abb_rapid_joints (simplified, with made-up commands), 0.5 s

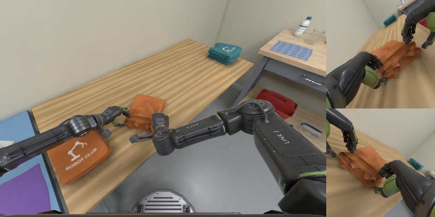R joints 70 14 -110 111 5 -86 112, 448 41 43, 33 12 -93, 94 4 34, 40, tips 15 19 125, 21 74 125, 4 74 126, -12 75 122, -28 77 109. L joints 33 63 -60 113 33 -25 39, 477 198 43, 25 -25 -94, -84 42 -33, 40, tips 15 -19 125, 21 -74 126, 4 -74 125, -12 -75 122, -28 -77 109. Torso joints 426. Base. Head 0 50. Camera 100 2 590, 64 0 -77, 0 -100 0
T_ROB_R: MoveAbsJ [70.3,14.4,-109.6,110.7,5.5,-86.4,112.0], v10, fine, tool0;
T_ROB_R: g_MoveTo 40.1;
T_ROB_R: Set_thumb [15.2,19.2,124.6];
T_ROB_R: Set_index [21.2,74.4,125.1];
T_ROB_R: Set_middle [3.9,74.1,125.5];
T_ROB_R: Set_ring [-12.3,75.0,121.6];
T_ROB_R: Set_little [-27.8,76.7,109.1];
T_ROB_L: MoveAbsJ [33.5,63.4,-60.1,112.7,33.1,-24.9,39.4], v10, fine, tool0;
T_ROB_L: g_MoveTo 40.0;
T_ROB_L: Set_thumb [14.9,-19.2,124.8];
T_ROB_L: Set_index [20.9,-74.3,125.7];
T_ROB_L: Set_middle [4.1,-74.1,125.2];
T_ROB_L: Set_ring [-12.1,-75.0,121.7];
T_ROB_L: Set_little [-27.7,-76.7,109.1];
Set_torso [425.7];
Set_base [0.0,0.0,0.0];
Set_head [0.0,50.0];

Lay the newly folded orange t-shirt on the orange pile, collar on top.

T_ROB_R: MoveAbsJ [71.5,14.8,-109.2,111.0,8.1,-84.9,110.7], v10, fine, tool0;
T_ROB_R: Set_thumb [15.3,18.7,124.4];
T_ROB_R: Set_index [21.2,75.1,125.3];
T_ROB_R: Set_middle [3.9,74.3,125.5];
T_ROB_R: Set_ring [-12.1,75.0,121.4];
T_ROB_R: Set_little [-27.7,76.9,109.1];
T_ROB_L: MoveAbsJ [36.4,63.8,-62.2,112.6,37.1,-26.3,36.9], v30, fine, tool0;
T_ROB_L: g_MoveTo 40.5;
T_ROB_L: Set_thumb [14.8,-19.3,124.8];
T_ROB_L: Set_index [20.6,-73.6,126.1];
T_ROB_L: Set_middle [4.0,-74.4,126.0];
T_ROB_L: Set_ring [-12.1,-74.3,122.2];
T_ROB_L: Set_little [-27.6,-76.8,109.8];
Set_base [-0.1,0.0,0.0];
Set_head [0.1,50.0];
